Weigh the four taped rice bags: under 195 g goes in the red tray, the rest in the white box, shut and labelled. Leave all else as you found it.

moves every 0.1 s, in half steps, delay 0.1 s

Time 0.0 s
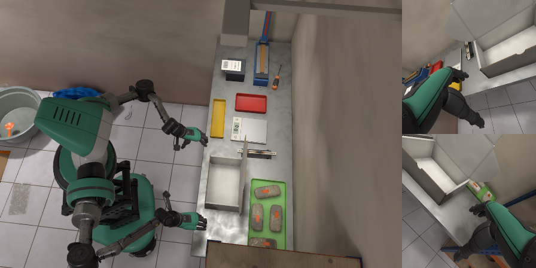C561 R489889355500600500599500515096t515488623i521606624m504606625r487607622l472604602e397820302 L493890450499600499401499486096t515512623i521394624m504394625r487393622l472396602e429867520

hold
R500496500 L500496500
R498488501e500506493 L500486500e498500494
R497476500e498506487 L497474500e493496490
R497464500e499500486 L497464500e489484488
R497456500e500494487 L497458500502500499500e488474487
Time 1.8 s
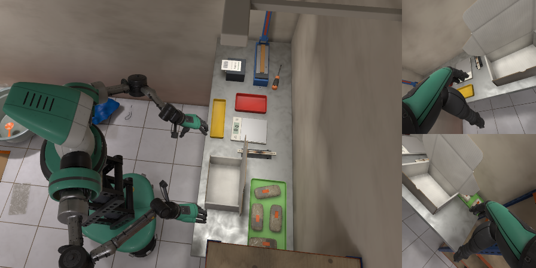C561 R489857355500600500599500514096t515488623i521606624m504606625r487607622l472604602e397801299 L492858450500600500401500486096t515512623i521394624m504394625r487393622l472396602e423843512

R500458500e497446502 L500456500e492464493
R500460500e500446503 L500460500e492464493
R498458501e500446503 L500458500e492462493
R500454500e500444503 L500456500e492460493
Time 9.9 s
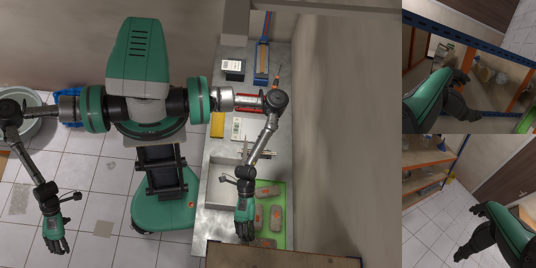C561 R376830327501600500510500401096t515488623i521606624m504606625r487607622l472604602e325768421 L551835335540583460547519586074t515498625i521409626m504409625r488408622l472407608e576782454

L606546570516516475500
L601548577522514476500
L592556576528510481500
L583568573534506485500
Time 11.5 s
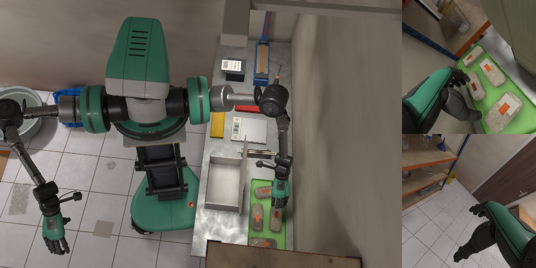C561 R376830327501600500510500401096t515488623i521606624m504606625r487607622l472604602e325768421 L586889389502600507505493600074t515498625i521409626m504409625r488408622l472407608e570762435

L498506557489458518500
L498502544493468510500
L500498523
L499498508498494501500
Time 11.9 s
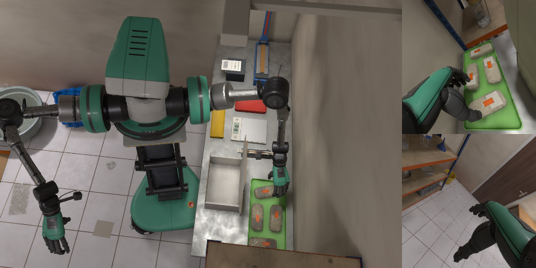C561 R376830328501600500510500401096t515488623i521606624m504606625r487607622l472604602e325768421 L585890399490599498478500598074t515498625i521409626m504409625r488408622l472407608e571762441

hold
hold
hold
L503532498502504499500
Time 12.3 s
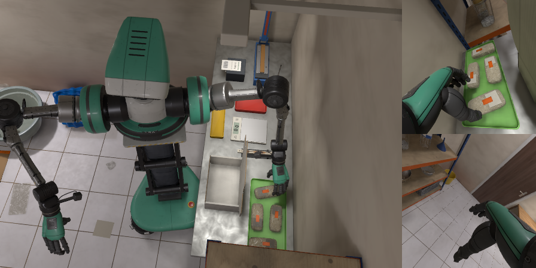C561 R376830327501600500510500401096t515488623i521606624m504606625r487607622l472604602e325768421 L585890399490599497477501597074t515498625i521409626m504409625r488408622l472407608e571762441

L505566496502508496500
L502596499502508496500
L501604502499506496500
L498594501
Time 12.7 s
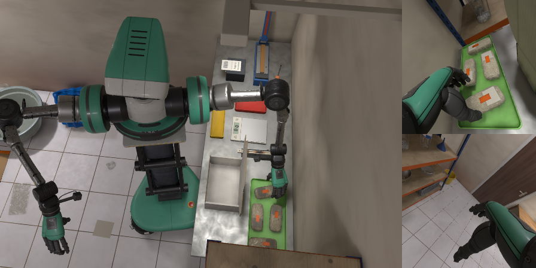C561 R376830327501600500510500401096t515488623i521606624m504606625r487607622l472604602e325768421 L585907399492600499482500598074t515498625i521409626m504409625r488408622l472407608e576779447

L498572501
L500536500
L500512500
hold
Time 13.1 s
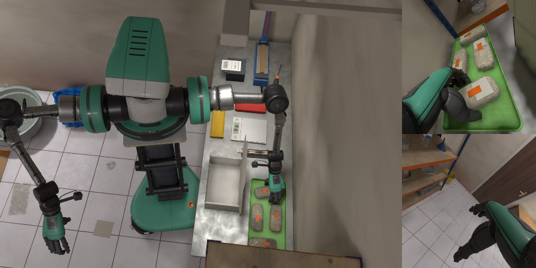C561 R376830327501600500510500401096t515488623i521606624m504606625r487607622l472604602e326768421 L585916400492600498482500598074t515498625i521409626m504409625r488408622l472407608e577790453

Lt500499500i500502500m500503500r500503500l500506501
Lt500497500i500504500m500505500r500505500l500508501
L500500500i500504500m500505500r500505500l500507501
Lt500497500i500504500m500505500r500505500l500506500
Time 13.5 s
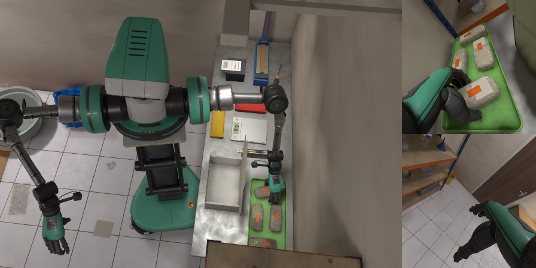C561 R376830327501600500510500401096t515488623i521606624m504606625r487607622l472604602e325768421 L585916399493600498482501598068t515496625i521412626m504413625r488412622l472415609e577790453

Lt500497500i500504500m500505500r500505500l500506500
Lt500497500i500504500m500505500r500505500l500505500
Lt500497500i500504500m500505500r500505500l500505500
Lt500497500i500504500m500505500r500505500l500506500
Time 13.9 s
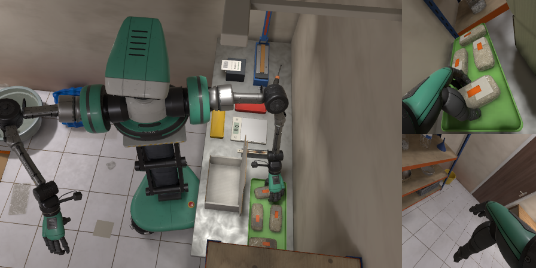C561 R376830327501600500510500401096t515488623i521606624m504606625r487607622l472604602e326768421 L585916399493600498482501598060t515493625i521417626m504419625r488418622l472421609e577791453

Lt500496500i500505500m500505500r500505500l500505500
Lt500501500i500505500m500505500r500505500l500501500
Li500505500m499500500r500505500
Li500505500m500499500r500505500
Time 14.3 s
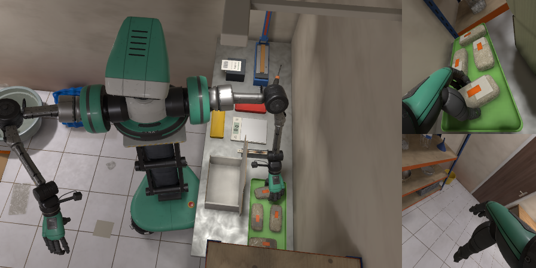C561 R376830327500600500510500401096t515488623i521606624m504606625r487607622l472604602e326768421 L585916399493600498482501598055t516494625i521423626m504423626r488424622l472425609e577791453

Li500506500r499500500
Lt500494500i500502500m500503500r500501500l500501500
Lt500487499i500503499m500505499
Lt500482499i500506499m500505499r500502500
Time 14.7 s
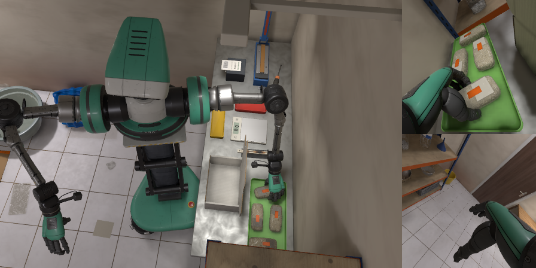C561 R376830327501600500510500401096t515488623i521606624m504606625r487607622l472604602e326768421 L585916399493600498482501598054t515494625i521425626m504424625r487425622l472425609e577791453

Lt500485499l500501500
Lt500484499i500510498m500506499r500503499
hold
Ll501501500
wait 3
L500476500
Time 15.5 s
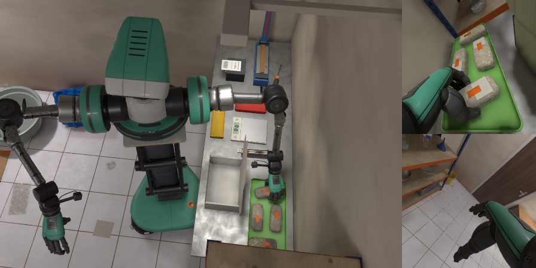C561 R376830327500600500510500401096t515488623i521606624m504606625r487607622l472604602e325768421 L585916399493600498482501598050t516491625i521426625m504426625r487426621l473427609e577791453

L501454502500502500500
L505430504499506496500e493416450
L506420511500512493500e486410448
L507426522502526486500e481418452
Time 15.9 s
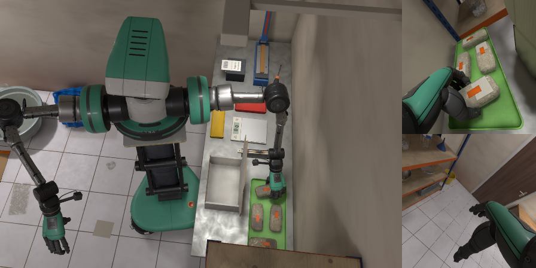C561 R376830327500600500510500401096t515488623i521606624m504606625r487607622l472604602e326768421 L586905400495600498486501599050t516491625i521426625m504426625r487426621l473427609e575777445

L508444534503540480500
L501468547506554481500
L493486558508562484500
L486502568511566492500
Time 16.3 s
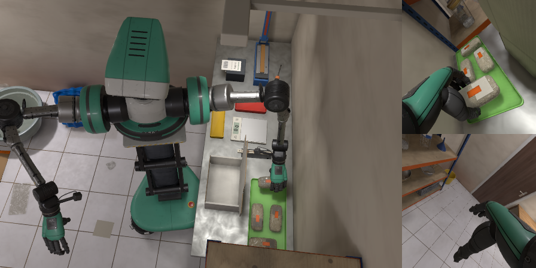C561 R376830327500600500510500401096t515488623i521606624m504606625r487607622l472604602e325768421 L587897409507600500520498598050t516491625i521426625m504426625r487426621l473427609e572767439

L482510579510566500500e498510474
L479514599508562511500e504526482
L480512616506554518500e510540493
L482506632504538525500
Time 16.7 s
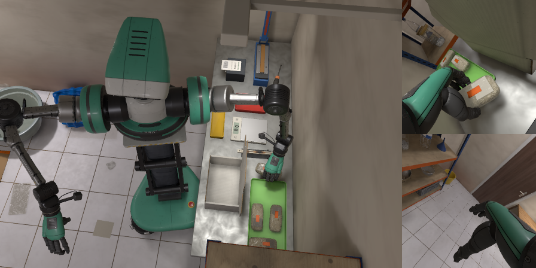C561 R376830327501600500510500401096t515488623i521606624m504606625r487607622l472604602e325768421 L583899427503600503559496581050t516491625i521426625m504426625r487426621l473427609e573771436

L485500639501522527500
L490498643498504524500
L492496644496490518500
L492496644498476511500
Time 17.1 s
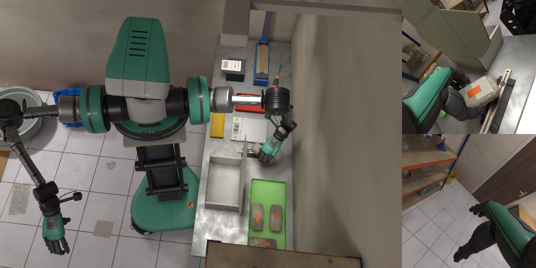C561 R376830327501600500510500401096t515488623i521606624m504606625r487607622l472604602e325768421 L580899452489599502565506576050t516491625i521426625m504426625r487426621l473427609e576780445

L489498641501466504500
L485504629505458496500
L480512613507456490500
L480530583509462488500
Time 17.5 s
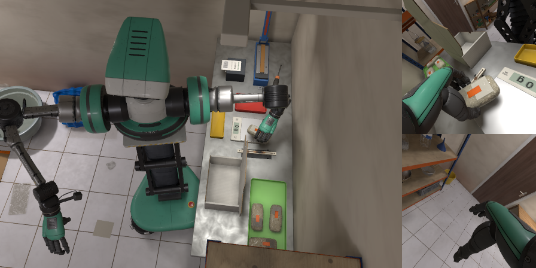C561 R376830327501600500510500401096t515488623i521606624m504606625r487607622l472604602e325768421 L576899481488599500542506591050t516491625i521426625m504426625r487426621l473427609e577788455

L483546553507474490500
L493554523504486495500
L498552507t500488499i500506499m500504499r500501500
L500534497502498499500t500496500i500502500m500501500
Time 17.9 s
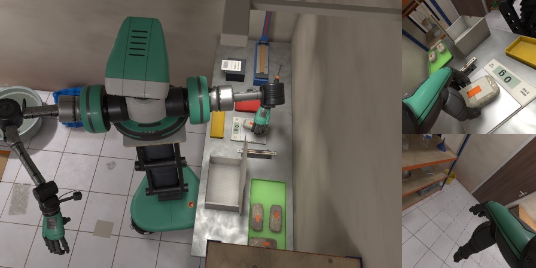C561 R376830327501600500510500401096t515488623i521606624m504606625r487607622l472604602e325768421 L574908489492600501530502595050t516491625i521426625m504426625r487426621l473427609e575796463

L499512498502500499500t500501500i500499500m500499500r500499500l500499500
Lt500502500i500498500m500498500r500498500l500498500
Lt500502500i500498500m500498500r500498500l500497500
Lt500502500i500498500m500497500r500497500l500497500
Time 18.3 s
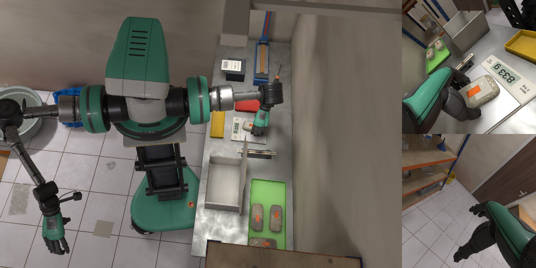C561 R376830327501600500510500401096t515488623i521606624m504606625r487607622l472604602e325768421 L574911489492600502530501595054t516494624i521424625m504425625r487425621l473426609e575797464

Lt500504500i500493500m500493500r500493500l500493500
Lt500507500i500487500m500487500r500486500l500485500
Lt499504500l500488500
Lt499500500
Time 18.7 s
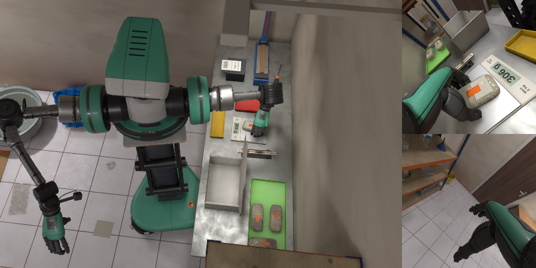C561 R376830327500600500510500401096t515488623i521606624m504606625r487607622l472604602e326768421 L574911489492600502530501595070t516499625i521414625m504414625r487414622l472412609e575797464

L500498500500500497500t499497500l500498499
L498494501495500484500t500497500l500498499
L497490502491500472500
L495492504495500476500
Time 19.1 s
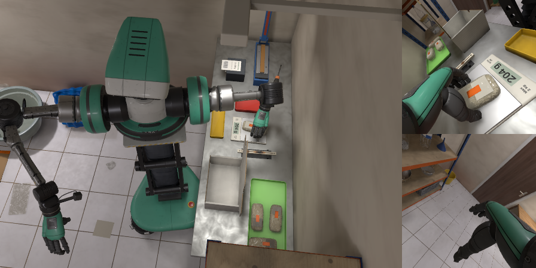C561 R376830327500600500510500401096t515488623i521606624m504606625r487607622l472604602e325768421 L574910488499600500530501595071t515497624i521411625m504411625r487410621l473412609e575796463

hold
L500498500499500498500
hold
hold
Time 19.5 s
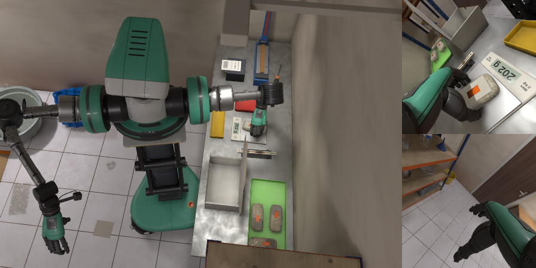C561 R376830327501600500510500401096t515488623i521606624m504606625r487607622l472604602e325768421 L574909489507600498530500595071t515497624i521411625m504411625r487410621l473412609e575795463

hold
L500504500t500495500i500504500m500504500r500504500l499500500
L499506498i500503500m500501500r500506500l499503500
Lt500499500m500502500r500502500l499499500
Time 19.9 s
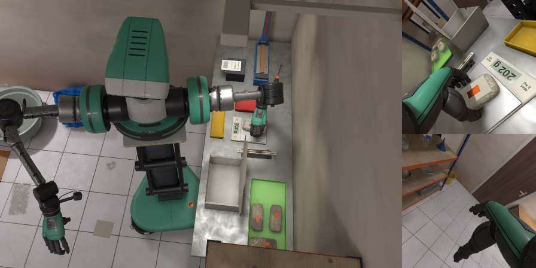C561 R376830327501600500510500401096t515488623i521606624m504606625r487607622l472604602e326768421 L574910489507600498530500595066t515494624i521413625m504413625r487412621l473413610e575796463

Li500505500m500505500r500505500l499499499
L500500500r500505500
Li500505500m500505500r500505500l500501499
Li500505500m500505500r500505500l500503500
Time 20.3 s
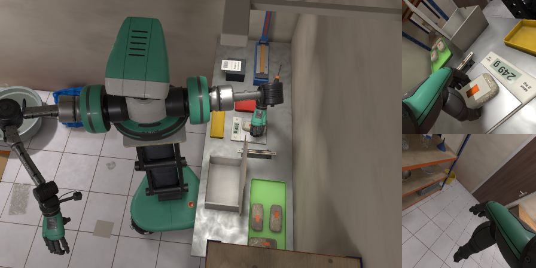C561 R376830327500600500510500401096t515488623i521606624m504606625r487607622l472604602e325768421 L574910489507600498530500595062t515494624i521418625m504417625r487418621l472414609e575796463

L500500500i500505500m500505500r500505500l500504500
Li500505500m500505500r500505500l500504500
Li500505500m500505500r500505500l500504500
Li500505500m500505500r500505500l500504500
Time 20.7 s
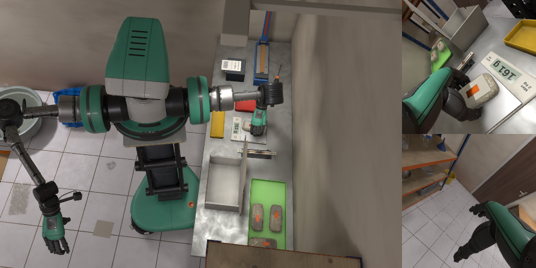C561 R376830327501600500510500401096t515488623i521606624m504606625r487607622l472604602e325768421 L574910489507600498530500595056t515495624i521423625m504423625r487424621l473419609e575796463

Lt500499500i500499500m500505500r500505500l500504500
Li500498500m500506500r500499500l500504500
Lt500494500i500502499m500500499r501500500l500507500
Lt500488500i500507499m500501499r501501500
